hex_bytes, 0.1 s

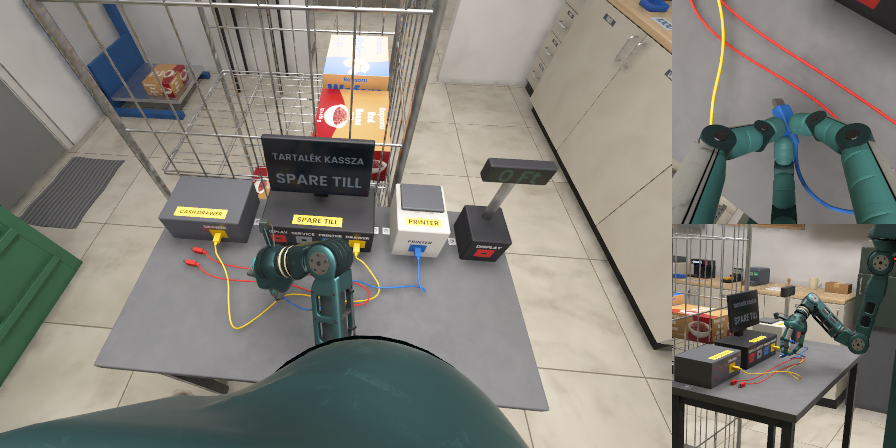R -153 630 293, -33 92 20, 94 35 -5, 7, tips 0 -8 151, 12 7 153, -12 7 153. Base. Head 17 54. Camera 724, 0 81 58, 100 0 0

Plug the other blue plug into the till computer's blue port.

83B8447C57608A6835FFF800800800800800800800800800800800800800800
